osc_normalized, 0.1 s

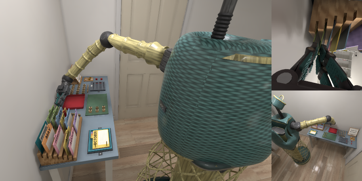R 763 -505 961, 16 90 -41, -97 22 11, 8. Base. Camera 441 429 1596, -23 -84 -50, -97 21 8

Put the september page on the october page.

[0.020, -0.005, -0.004, 0.007, -0.004, -0.011, 0.84, 0.000, 0.000, 0.000]
